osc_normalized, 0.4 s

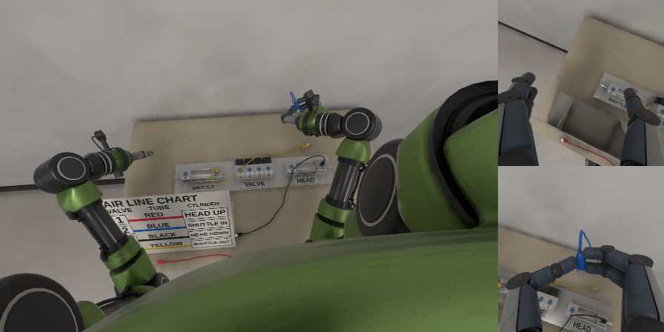R 473 -304 1240, 86 -5 -50, 7 -97 22, 6, tips 0 -12 128, 12 11 131, -12 11 130. L 490 247 1174, 47 13 -87, 9 -99 -10, 126, tips 0 75 145, 12 -74 147, -12 -74 147. Base. Head -19 67. Camera 88 -19 1822, 37 -13 -92, -32 -95 0

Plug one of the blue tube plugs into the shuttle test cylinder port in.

[0.190, 0.519, -0.155, 0.097, -0.079, 0.261, 1.00, 0.000, 0.000, 0.000, 0.000, 0.000, 0.000, 0.000, 0.000, 0.000, 0.000, 0.000, 0.000, 0.000, 0.000, 0.000, -1.00, 0.000, 0.000, 0.000, 0.000, 0.000, 0.000, 0.000, 0.000, 0.000, 0.000, 0.000, 0.000, 0.000, 0.000]
